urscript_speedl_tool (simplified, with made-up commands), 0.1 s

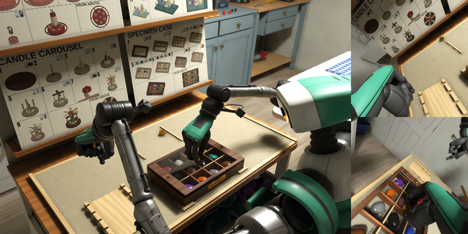R 77 634 832, -4 100 -3, -67 -5 -74, 10, tips 15 34 124, 24 60 125, 5 57 125, -11 43 56, -22 42 51. L -194 523 665, -1 100 -1, 71 0 -70, 0, tips 21 -44 80, 18 -48 125, 6 -43 75, -10 -40 66, -22 -39 60. Base. Camera 709, 0 50 87, 100 -1 0

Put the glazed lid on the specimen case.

right: speedl(in_tool([0.001, -0.002, 0.017, 0.00, 0.00, 0.00]), a=5)
right: rq_move(255)
right: set_thumb([0.000, 0.000, 0.000])
right: set_index([0.000, 0.000, 0.000])
right: set_middle([0.000, 0.000, 0.000])
right: set_ring([0.000, 0.000, 0.000])
right: set_little([0.000, 0.000, 0.000])
left: speedl(in_tool([0.000, 0.000, 0.000, 0.00, 0.00, 0.00]), a=5)
left: rq_move(255)
left: set_thumb([0.000, 0.000, 0.000])
left: set_index([0.000, 0.000, 0.000])
left: set_middle([0.000, 0.000, 0.000])
left: set_ring([0.000, 0.000, 0.000])
left: set_little([0.000, 0.000, 0.000])
set_base([0.000, 0.000, 0.00])
